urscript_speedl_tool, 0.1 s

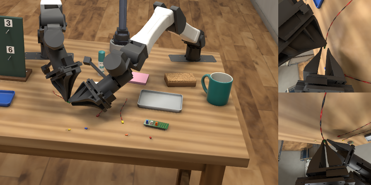R -178 690 1165, 42 80 -43, 70 1 71, 6. L -155 694 1155, -74 58 -34, 43 80 42, 17. Camera 742, 4 49 87, 100 -8 0

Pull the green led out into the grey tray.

speedl(in_tool([0.000, 0.000, 0.000, 0.00, 0.00, 0.00]), a=5) # right
rq_move(246) # right
speedl(in_tool([-0.011, -0.023, 0.015, 0.08, -0.02, 0.02]), a=5) # left
rq_move(197) # left
